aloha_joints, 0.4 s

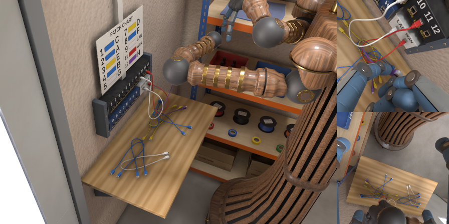R joints -73 104 57 136 -132 -113 -138, 356 -166 592, -20 15 -97, 43 90 5, 195, tips 0 -110 179, 109 0 179, 0 109 179, -109 0 179. L joints 11 87 -100 114 -132 97 112, 651 -94 323, 61 8 -79, 78 11 62, 0, tips 0 -21 146, 15 -2 179, 0 24 105, -16 -2 179. Torso joints 476. Base. Camera 266 1226 1254, 22 -72 -66, -94 -34 5
[0.198, 1.526, -1.739, 1.989, -2.305, 1.686, 1.951, 0.00, 0.000, -0.021, 0.146, 0.015, -0.002, 0.179, 0.000, 0.024, 0.105, -0.016, -0.002, 0.179, -1.269, 1.814, 0.991, 2.373, -2.309, -1.972, -2.408, 1.00, 0.000, -0.110, 0.179, 0.109, 0.000, 0.179, 0.000, 0.109, 0.179, -0.109, 0.000, 0.179, 0.476, 0.000, 0.000, 0.000]

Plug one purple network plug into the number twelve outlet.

[0.196, 1.528, -1.790, 2.141, -2.304, 1.753, 2.086, 0.00, 0.000, -0.026, 0.140, 0.012, -0.002, 0.177, 0.000, 0.025, 0.110, -0.014, -0.002, 0.178, -1.269, 1.810, 0.996, 2.378, -2.304, -1.969, -2.409, 1.00, 0.000, -0.110, 0.179, 0.109, 0.000, 0.179, 0.000, 0.109, 0.179, -0.109, 0.000, 0.179, 0.479, 0.000, 0.000, 0.000]
